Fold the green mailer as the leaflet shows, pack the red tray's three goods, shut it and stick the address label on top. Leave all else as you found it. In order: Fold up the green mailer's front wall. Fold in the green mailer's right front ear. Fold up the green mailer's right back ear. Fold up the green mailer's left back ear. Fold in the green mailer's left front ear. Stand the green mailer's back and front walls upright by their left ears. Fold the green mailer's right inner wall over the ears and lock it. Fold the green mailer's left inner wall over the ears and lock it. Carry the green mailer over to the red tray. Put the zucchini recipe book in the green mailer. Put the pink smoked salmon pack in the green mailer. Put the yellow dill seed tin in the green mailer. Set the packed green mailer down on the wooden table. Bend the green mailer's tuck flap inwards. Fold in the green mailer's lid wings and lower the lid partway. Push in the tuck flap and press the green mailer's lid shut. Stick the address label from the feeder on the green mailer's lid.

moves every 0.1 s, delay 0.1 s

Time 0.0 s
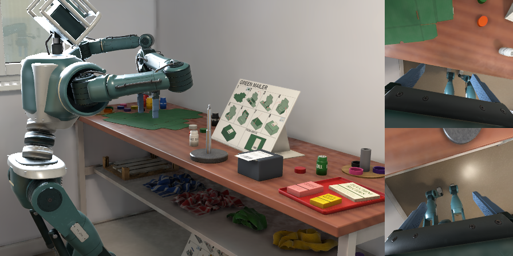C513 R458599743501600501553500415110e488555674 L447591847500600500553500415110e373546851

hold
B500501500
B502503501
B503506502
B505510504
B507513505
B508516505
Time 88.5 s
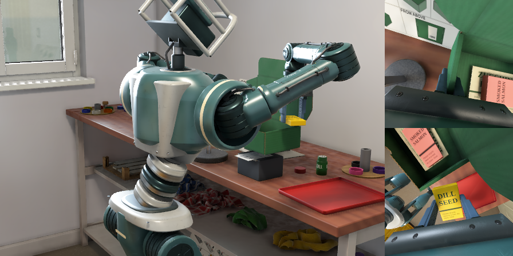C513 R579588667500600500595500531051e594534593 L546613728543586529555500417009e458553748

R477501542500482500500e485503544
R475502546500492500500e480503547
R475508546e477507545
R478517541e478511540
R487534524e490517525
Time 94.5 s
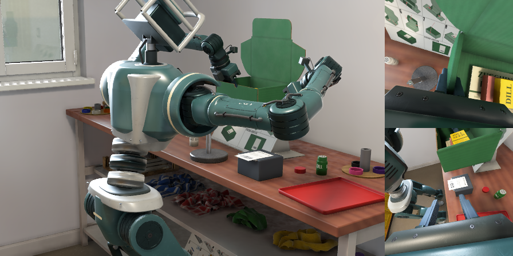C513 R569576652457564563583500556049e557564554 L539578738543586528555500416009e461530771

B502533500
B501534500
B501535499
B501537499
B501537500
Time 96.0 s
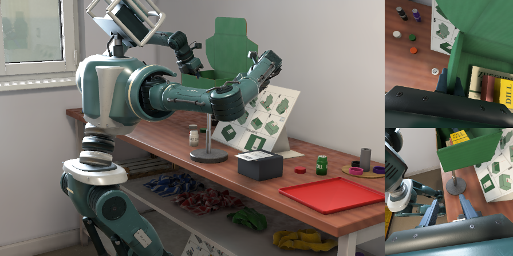C513 R536576705458564564583500555049e524564607 L507578791543586528554500416009e429530824

B501541500
B502541499
B502540499
B501539500
B501539500
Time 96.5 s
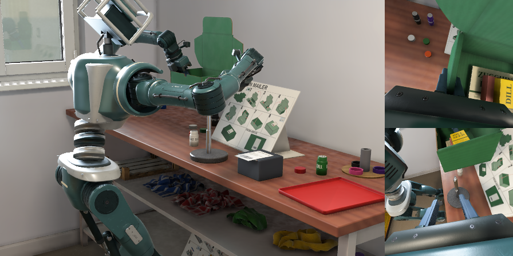C513 R524576724458564564583500555049e512564626 L495578810543586528554500416009e417530843

B501539500
B502540499
B502539499
B501538500
B501537500
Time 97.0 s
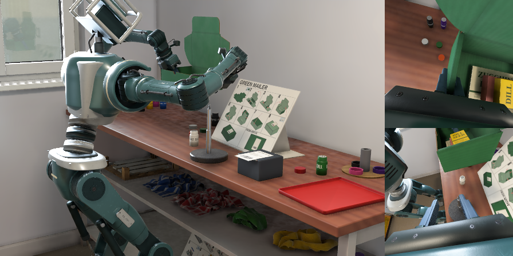C513 R513576742458564564584500555049e500564644 L484578828543586528554500416009e406530862

B501536500
B501535500
B501535499
B502534499
B502534500
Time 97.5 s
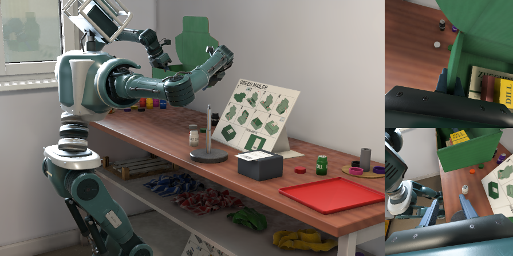C513 R502576759458564564584500555049e489564661 L473578844543586528554500416009e396530879

B501533500
B501532500
B501530500
B501529499
B501528499
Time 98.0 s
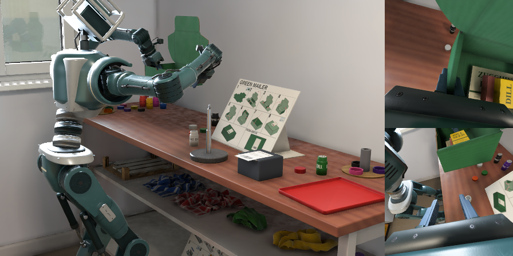C513 R493576774458564564584500555049e480564676 L464578860543586528554500416009e386530894

B501527500
B501525500
B501524500
B501523500
B501521500
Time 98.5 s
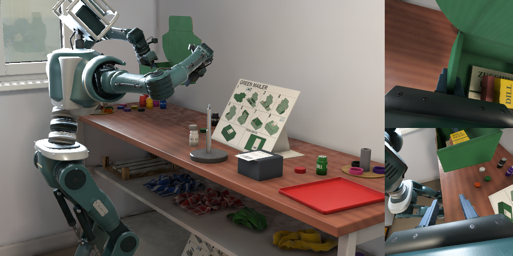C513 R486576786458564564584500555049e472564689 L457578872543586528554500416009e379530906

B500519500
B500519500
B501517499
B501516499
B500514500
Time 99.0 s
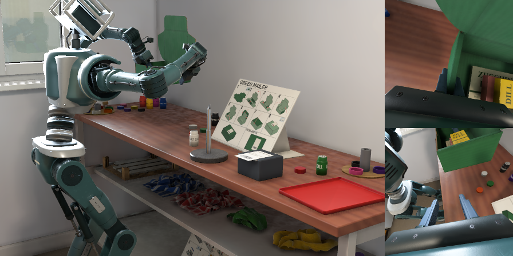C513 R480576795458564564584500555049e467564698 L452578881544586527554500416009e373530916

B500512500
B501510500
B501509500
B500508500
B500506500
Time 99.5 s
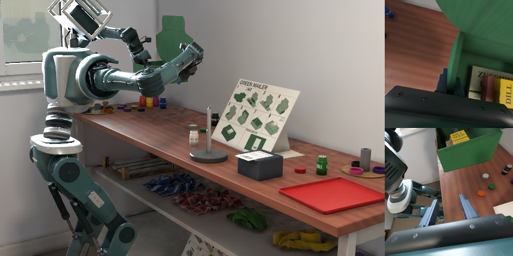C513 R478576799458564564584500555049e463564703 L449578885544586527554500416009e370530921

B500504500
B500503500
hold
hold
hold
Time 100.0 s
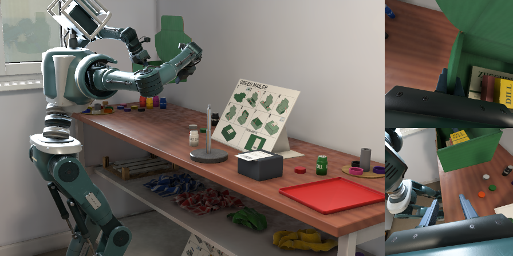C513 R476576801458564564584500555049e462564705 L448578887544586527554500416009e369530923

hold
hold
hold
L499513500
L498528500
L497536500
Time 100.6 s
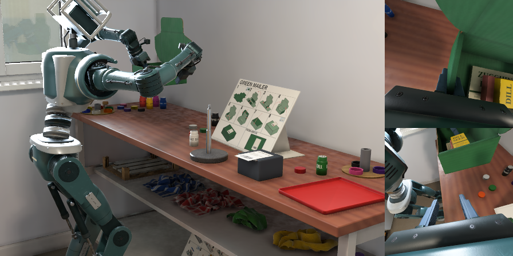C513 R476576801458564564584500555049e462564705 L447583887543586528554500416009e369531923

R500500501500500500496 L497537500
R503499507 L497539500e506515503
R506497516 L497540501
R509496524 L497542500498500499500
R512495531 L497543500
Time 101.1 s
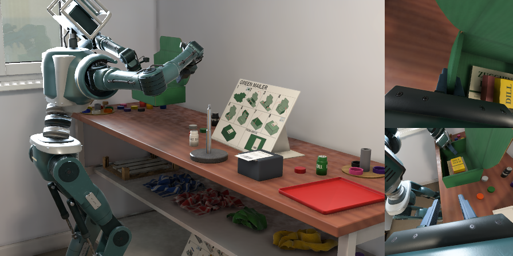C513 R478575806458564564584500555045e465563708 L446605888544586528554500416009e373540926

R515494538 L497543500e509522502
R517494544500499500500 L497541500e509520500
R517493547 L497539500498500499500
R517493546 L497537500
R516493541 L498535500
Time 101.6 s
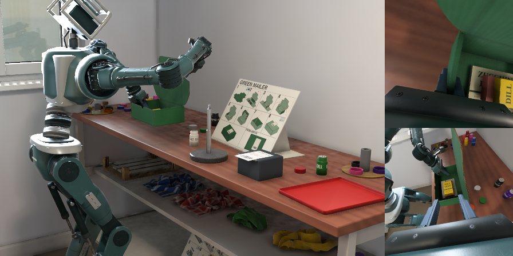C513 R487572829457564563583501556045e479560727 L445628888544586528555499416009e378552928

R513494534e512491534 L499532499499500499500
R510496526501500499500 L500524499
R507497518 L499516499e504507498
R504498509 L499507499e503502497
L499506499e501504499
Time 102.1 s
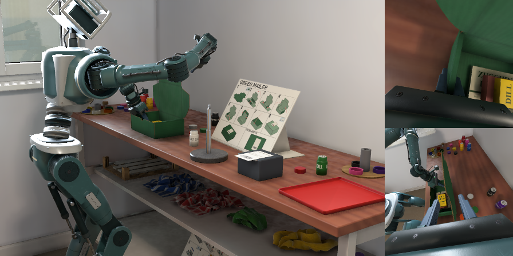C513 R492569844457564563583500556045e485556744 L445641888543586527555499416009e381561928

Le501507500
R500499500 L499505500
R498502502500501500485
R491510508501502499500
R483519514502502497500
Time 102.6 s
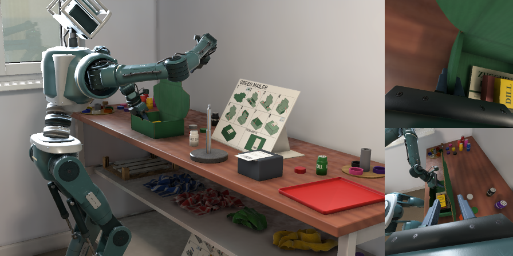C513 R491570845458564564584499555037e485556744 L445641888542587526554499416009e381560927

R482523520
R485523522500501499470
R491515516
R496506507
R499501502
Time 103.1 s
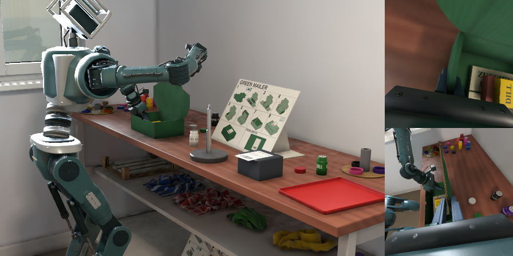C513 R484580854461565566584496553008e486560747 L445641888542587527554499416009e381560927

R500501500501500500500
R499501500504500495500
R497501499508500488500
R495502497512499482500
R495503497514499477500e492503474
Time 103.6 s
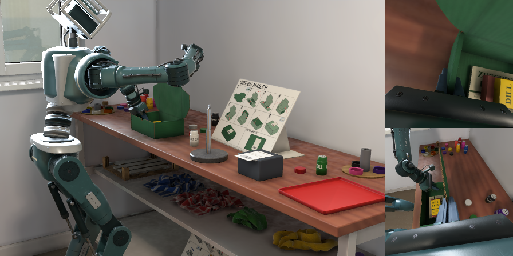C513 R483580854469563571583482553002e485560744 L445641888542587527555499416009e381560927

R496504497516500473500e490503472
R496505497518500471500e488504470
R496507497518500470500
R497507497518500471500
R497507498516500474500
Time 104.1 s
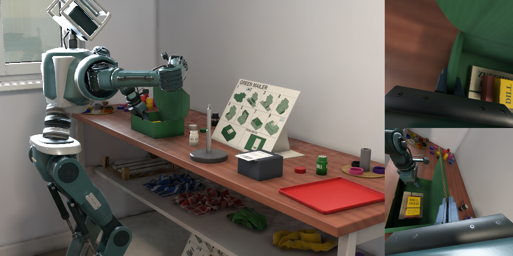C513 R480582852498545589559429537002e480563729 L444641888542587527555499416009e381561927

R497507498514500476500e493524488 Le498506502
R498507499514500478500e493535491
R500507500514500478500e492538494
R500506500513500479500e490540495
R500506501512500479500
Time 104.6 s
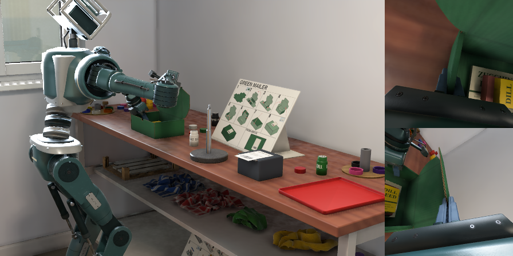C513 R478586851511516598521403513002e475577722 L444641888541587527555499417009e381561928

R501505501512500479500
R501505502513501479500
R502505502515501478500
R503506502516501477500
R505506502515501477500
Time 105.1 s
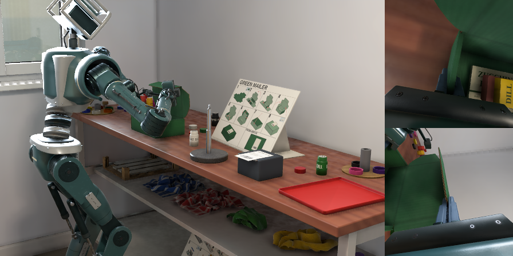C513 R477589851510486598481402488002e465603722 L444641888542587526555499417009e381561928

R505505502513502479500
R504504502511502483500
R504503501509502488500
R503502501506502493500
R502500501502502498500
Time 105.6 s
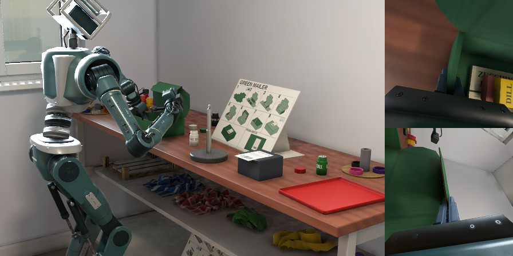C513 R479592851503465594453417470002e450625731 L445641888542587526555499416009e381561928

R500497501497501507500
R499495500492501515500
R497494500488500521500
R497493500485499526500
R499494500484499526500
